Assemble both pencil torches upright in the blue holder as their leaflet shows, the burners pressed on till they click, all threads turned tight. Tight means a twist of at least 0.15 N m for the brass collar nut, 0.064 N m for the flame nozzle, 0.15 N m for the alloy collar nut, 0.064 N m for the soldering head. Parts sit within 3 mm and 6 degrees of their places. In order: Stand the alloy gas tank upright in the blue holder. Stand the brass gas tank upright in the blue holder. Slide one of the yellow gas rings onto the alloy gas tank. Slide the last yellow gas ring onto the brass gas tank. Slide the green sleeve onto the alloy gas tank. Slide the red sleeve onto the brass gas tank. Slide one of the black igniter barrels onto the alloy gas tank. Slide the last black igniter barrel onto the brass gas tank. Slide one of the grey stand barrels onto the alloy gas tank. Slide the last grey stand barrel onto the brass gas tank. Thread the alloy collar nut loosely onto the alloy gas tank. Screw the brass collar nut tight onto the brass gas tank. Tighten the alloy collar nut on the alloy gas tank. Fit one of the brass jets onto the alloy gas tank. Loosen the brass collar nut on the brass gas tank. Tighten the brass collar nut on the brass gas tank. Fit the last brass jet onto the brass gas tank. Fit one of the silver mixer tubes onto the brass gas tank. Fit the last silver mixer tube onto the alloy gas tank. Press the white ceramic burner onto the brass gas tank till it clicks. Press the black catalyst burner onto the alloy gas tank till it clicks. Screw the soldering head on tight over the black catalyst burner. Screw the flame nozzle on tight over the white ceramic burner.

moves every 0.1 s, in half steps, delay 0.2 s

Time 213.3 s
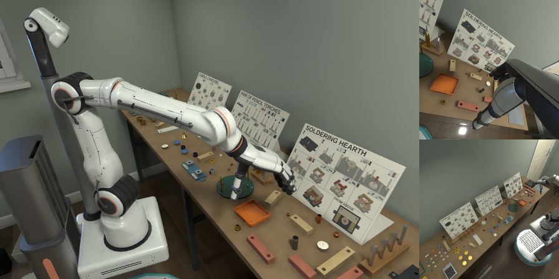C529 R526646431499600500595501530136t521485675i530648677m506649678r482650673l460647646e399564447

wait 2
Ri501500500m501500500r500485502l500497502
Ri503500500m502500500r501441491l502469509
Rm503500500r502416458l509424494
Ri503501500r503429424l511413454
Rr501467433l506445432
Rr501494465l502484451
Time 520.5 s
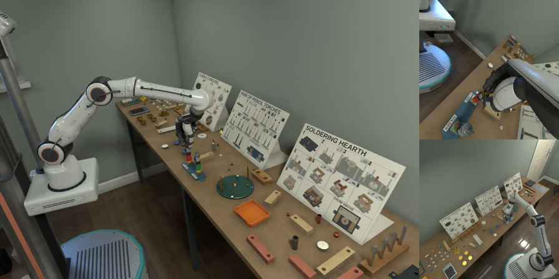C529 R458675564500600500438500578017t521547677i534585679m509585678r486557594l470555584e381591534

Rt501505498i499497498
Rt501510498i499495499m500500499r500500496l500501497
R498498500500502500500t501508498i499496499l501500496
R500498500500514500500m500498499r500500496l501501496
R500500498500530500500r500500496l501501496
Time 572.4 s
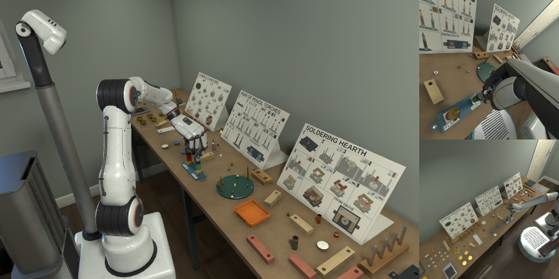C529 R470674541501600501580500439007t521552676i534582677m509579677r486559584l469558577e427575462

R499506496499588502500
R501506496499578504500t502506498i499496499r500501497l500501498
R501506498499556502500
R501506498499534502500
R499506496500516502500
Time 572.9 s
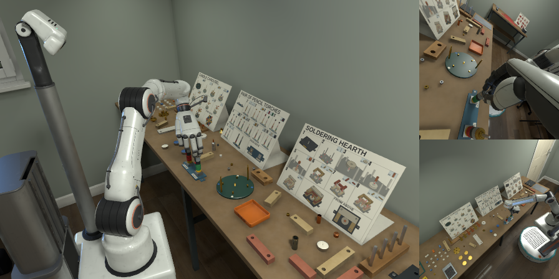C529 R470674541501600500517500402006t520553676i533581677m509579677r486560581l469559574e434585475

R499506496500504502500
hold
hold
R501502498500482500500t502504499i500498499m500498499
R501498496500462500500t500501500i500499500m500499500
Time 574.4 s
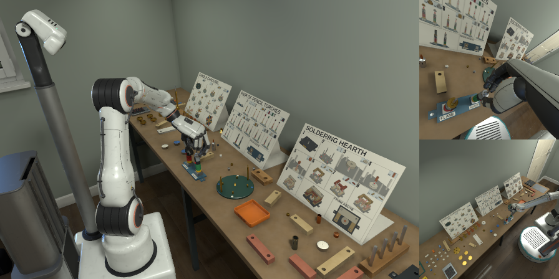C529 R470674542500600499599500488025t521543677i534590678m509589678r486557587l469556579e424569450

R499496496504418499500r500500503
R500496498504430499500r500500503l500500502
R500496498504438499500r500500503l500500502
R501496498502448500500
R503496495502458500500
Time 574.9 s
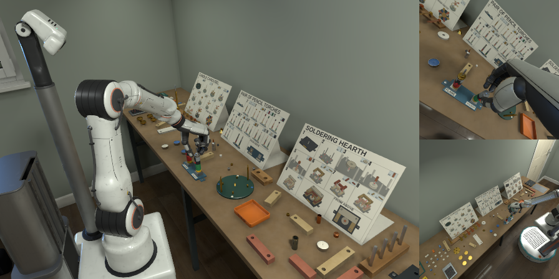C529 R470675542500600498579501561025t521543677i534590678m509589678r486557592l470555584e423564430

R501496498502462501500
R501498498502464501500
R503498497502466501500
R503498497502468500500
R501498498502470500500
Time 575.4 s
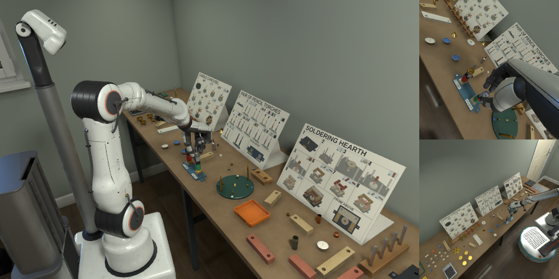C529 R470674542500600499547501588025t521543677i534590678m509589678r486557593l469555585e423564425

R501498498500468502500
R501498498500468502500
R502500500500468502500
R500500498500464502500
R501498498500460502500
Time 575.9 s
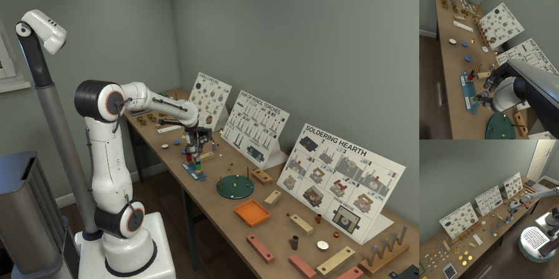C529 R470674542501600499521501598025t521543677i534590678m509589678r486557593l469555585e424564426

R500498498500458502500
R500498500500450502500
R502500500500440502500
R502500500499434502500
R500500498499422502500
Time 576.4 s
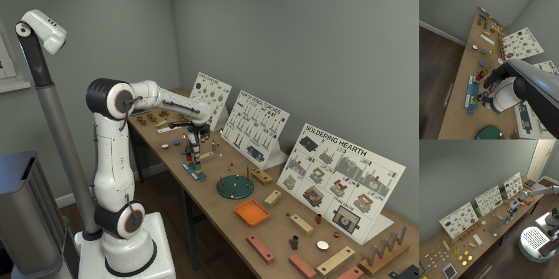C529 R470674542501600500472500596025t521543677i534590678m509589678r486557593l469555585e431565434

R500500498499410502500
R501502498497406503500
R501504498496408501500
R500504498496410501500
R500504498494420501500
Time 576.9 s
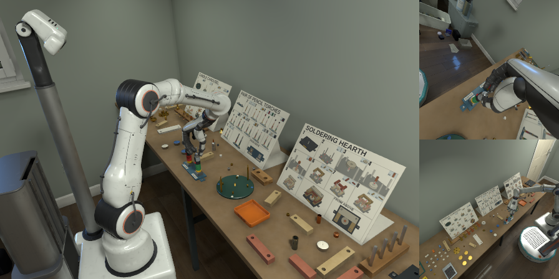C529 R470674542502600502410501544025t521543677i534590678m509589678r486557593l469555585e444574452

R500504498494440501500
R500504498494462501500
R499500496494482501500
R499500496496494501500
hold
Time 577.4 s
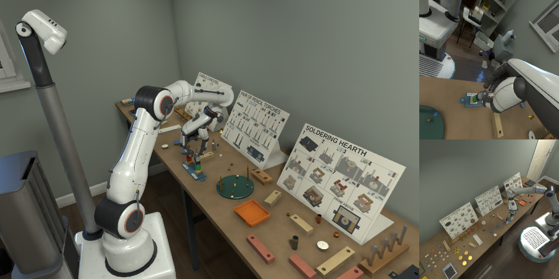C529 R470675542500600501400500496025t521543677i534590678m509589678r486557593l469555585e449582464

hold
Rt501504499i500499500m500497500
Rt501507499i500496500m500495500
hold
Rt500504500i500496500m500495500
Rt500498500i500501500m500495500
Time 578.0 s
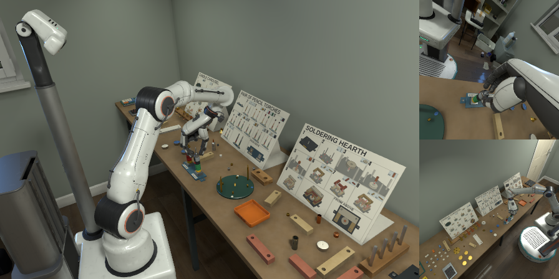C529 R470675542500600500400500495020t521546676i534589678m509587678r486557593l470555585e450583465

Rt500499500i499500500m500499500
Rt500505499i499499500m500500499r500500499l501501499
Rt501509498i500497499m500500499r500500496l501501496
R500498498500504500500t500505499i500498500m500500499
R498498499500518500500i500497499m500499500r500500496l500500496
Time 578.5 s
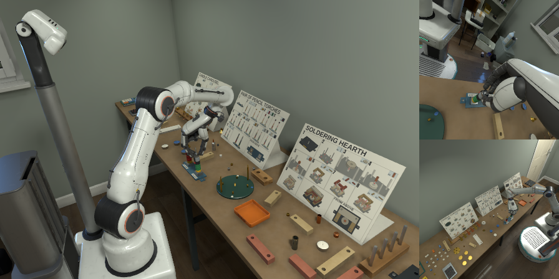C529 R470675542500600500400500495017t522547677i533587678m509583678r486557593l470555585e450583465

R498498499500536500500t500504499i499496499m500498499r500501496l500501497
R499498496502560500500t501505499r500501496l500501497
R501498496502580500500t502506498r500501496l501501497
R499498494502592500500t502507498i499496499m500498499r500501496l501501497
R499498496504594499500t502508498i499495499m500497499r500501496l500501497
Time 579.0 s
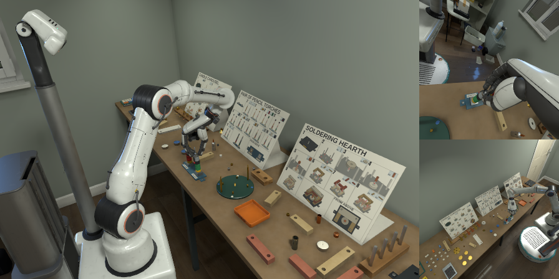C529 R470675542500600499405500530014t521549676i534587678m509583677r486558586l470557578e447576456

R499496496505592497500l500501497
R499496494503590497500t502507499m500498500r499501497l500501497
R497498495504582499500t502504499i500497499m500499500r499502499l500500499
R499498496505570497500
R499498496503562497500r500501502l501499502
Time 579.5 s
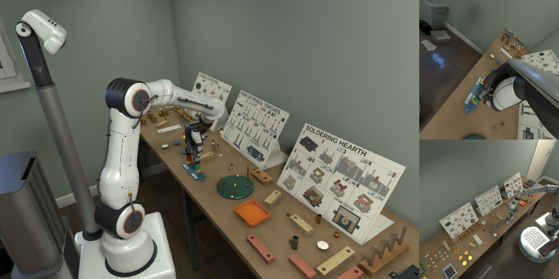C529 R470675542499600498461502592013t521550676i533586678m509582677r486559581l469559573e433566437

R497498497501554498500t502505499i499496499m500498500r500500502
R499500496501544498500
R499500496501540498500
R497500497501538498500
R497502497501534498500
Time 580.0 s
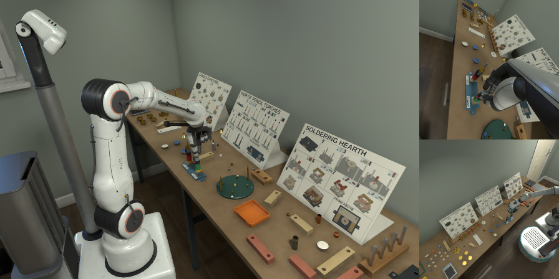C529 R470675542499600499511501599011t521551676i533584678m509582678r486560583l470558575e425564428

R500502498500530498500t501504499m500498499r500500501l500500501
R500502498500530498500
R498502499500532498500
R497502497500532500500
R499502496500532500500
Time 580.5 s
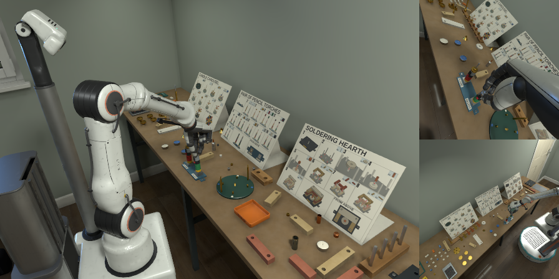C529 R470675542500600500542500591009t520552676i533583677m509581677r486560584l469558576e423564425

R499502496500536498500
R500502498498540499500
R500502498498542499500
R501504498500552498500t501504499m500498499r500500499
R501504498500566500500t502505499i500498500m500497499r500500498l501500499
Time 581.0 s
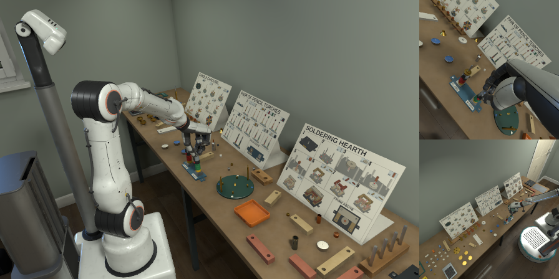C529 R470675542500600500567500574008t520552676i533583677m509581678r486560584l469558576e422564426

R501502498498578500500t502506499r500501497l500501498
R501504498498588499500
R500504498498594499500i499496499m499497499r499501497l500501498
R499504496496594501500
R499506496496596501500
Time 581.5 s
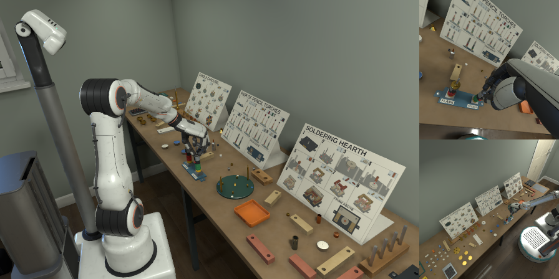C529 R470675542500600501600500509006t519554676i534583678m509580677r486560581l469559574e423567442

R499506496496596501500t503505499i499496499r500501499l501500499
R500506498496596501500
R501506498499594502500
R501506498499592502500t505506498
R501506496499588502500
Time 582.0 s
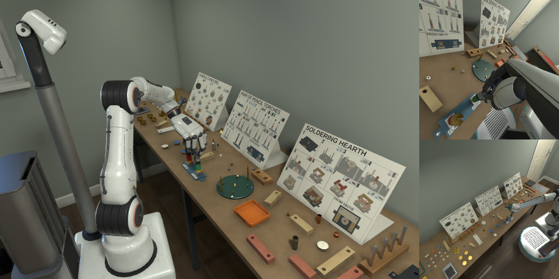C529 R470674541501600501568499427005t519554676i533581677m508580677r486561580l469559572e428578466

R501506498499578502500
R501506498499558504500
R501506496499536504500
hold
R499504496500506502500
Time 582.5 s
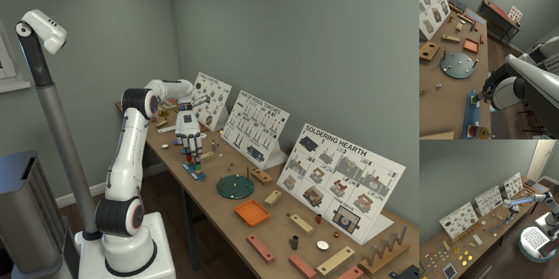C529 R470674542501600500509500400005t519554675i533581677m508579677r486561580l469559572e435587476

hold
hold
R501506496498480500500t503504499i500498499
R501506496498458500500t501501500i500499500m501500500
R499506496500436500500t500499500i500501500m500501500
